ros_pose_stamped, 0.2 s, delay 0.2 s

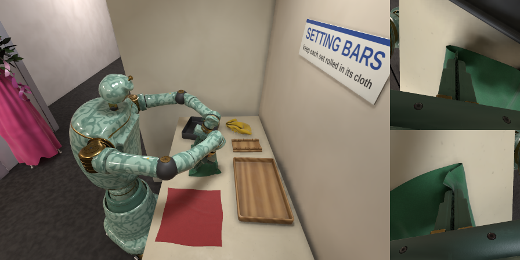R 507 -84 37, -50 2 -86, -86 2 50, 2. L 498 113 34, -51 0 -86, 86 -1 -51, 2. Base. Camera 577 -816 786, -7 82 -57, 100 5 -5
right_pose: {position: {x: 0.5068, y: -0.0838, z: 0.0368}, orientation: {x: 0.675, y: -0.691, z: -0.187, w: 0.180}}
right_gripper: {position: 0.0018}
left_pose: {position: {x: 0.4979, y: 0.1130, z: 0.0342}, orientation: {x: -0.684, y: -0.681, z: 0.187, w: 0.185}}
left_gripper: {position: 0.0024}
base: {forward: 0.0000, left: 0.0000, turn_left: 0.000}

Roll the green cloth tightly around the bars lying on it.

right_pose: {position: {x: 0.5041, y: -0.0837, z: 0.0374}, orientation: {x: 0.677, y: -0.694, z: -0.176, w: 0.173}}
right_gripper: {position: 0.0118}
left_pose: {position: {x: 0.4956, y: 0.1134, z: 0.0349}, orientation: {x: -0.687, y: -0.682, z: 0.181, w: 0.175}}
left_gripper: {position: 0.0172}
base: {forward: 0.0001, left: 0.0000, turn_left: 0.000}
